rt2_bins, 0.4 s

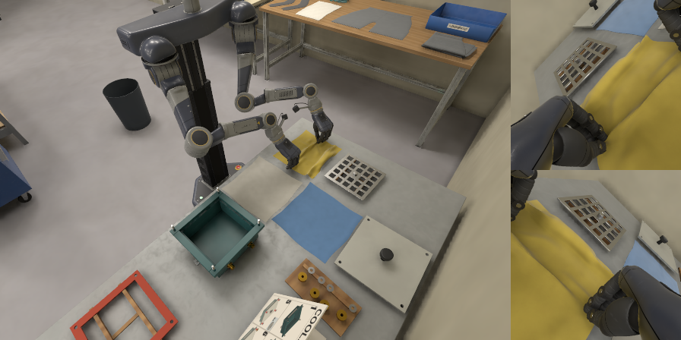R 515 29 17, 3 0 -100, 99 16 3, 0, tips 15 45 123, 24 50 126, 4 46 125, -12 47 122, -28 49 109. L 524 232 17, 3 -1 -100, -97 25 -3, 0, tips 15 -42 125, 23 -51 126, 5 -50 126, -13 -47 122, -28 -49 110. Base. Camera 976 -631 916, -47 44 -76, 73 68 -5

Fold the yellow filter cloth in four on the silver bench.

0 129 129 155 128 128 128 255 128 128 128 128 128 128 128 128 128 128 128 128 128 128 128 130 128 156 128 128 128 255 128 128 128 128 128 128 128 128 128 128 128 128 128 128 128 128 128 128
